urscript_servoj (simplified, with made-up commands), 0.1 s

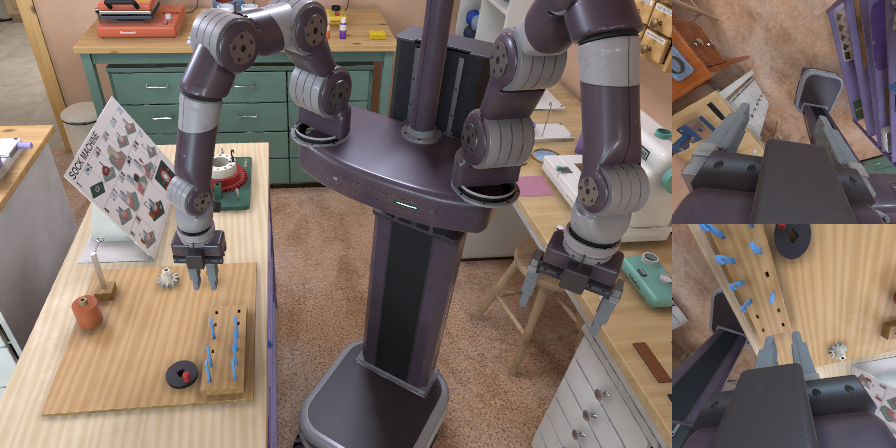R joints 10 26 49 88 -2 17 -40, 399 -249 969, -1 -1 -100, 54 -84 1, 24. L joints 43 11 8 128 0 33 -43, 273 389 1153, 0 0 -100, 0 -100 0, 94. Torso joints 868. Base. Camera 924 372 1738, -68 -40 -62, -53 85 3
right: servoj([0.1701, 0.4491, 0.8629, 1.5302, -0.0388, 0.3042, -0.7020])
right: rq_move(189)
left: servoj([0.7559, 0.1924, 0.1426, 2.2323, -0.0014, 0.5742, -0.7550])
left: rq_move(0)
set_torso([0.868])
set_base([0.000, 0.000, 0.0000])

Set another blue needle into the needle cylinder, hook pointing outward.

right: servoj([0.0800, 0.5732, 0.8246, 1.4102, -0.0051, 0.3321, -0.7226])
left: servoj([0.7571, 0.1915, 0.1424, 2.2332, 0.0004, 0.5754, -0.7576])
set_base([0.000, 0.000, 0.0003])
